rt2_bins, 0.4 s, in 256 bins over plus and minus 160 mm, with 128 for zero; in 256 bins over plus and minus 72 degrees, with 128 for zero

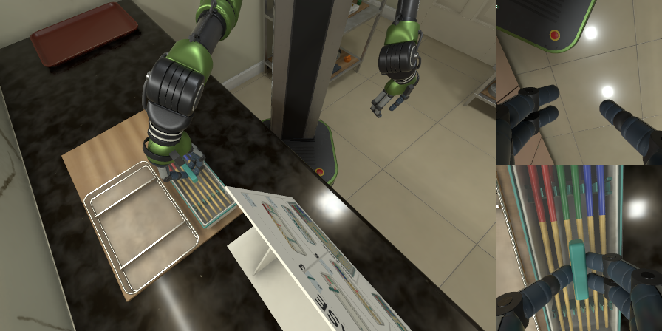R 506 -341 272, -6 6 -100, -64 76 9, 8, tips 0 -13 144, 12 12 147, -12 12 146. L 172 265 109, 0 1 -100, -34 94 0, 40, tips 0 29 146, 12 -28 147, -12 -28 147. Base. Camera 780 -157 773, -50 -7 -86, -3 100 -6

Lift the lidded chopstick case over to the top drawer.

0 128 128 124 128 128 128 255 128 128 128 128 128 128 128 129 129 127 128 128 128 128 128 174 128 128 128 128 128 128 128 128 128 128 128 128
